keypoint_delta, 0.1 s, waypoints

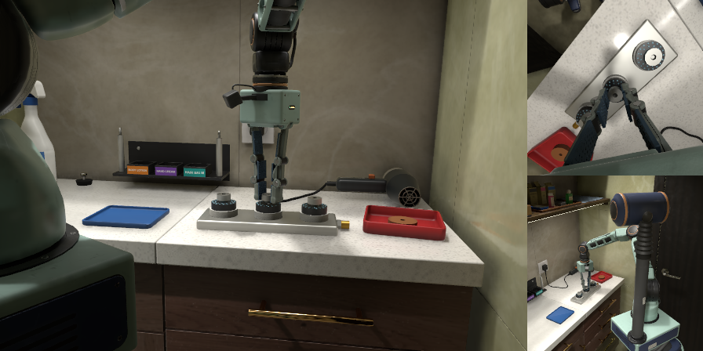R 12 177 783, 1 100 -1, -79 1 61, 25. Base. Camera 1107, 0 19 98, 100 -2 0

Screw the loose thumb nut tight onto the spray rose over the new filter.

R500502497495500501504500497 B500500500
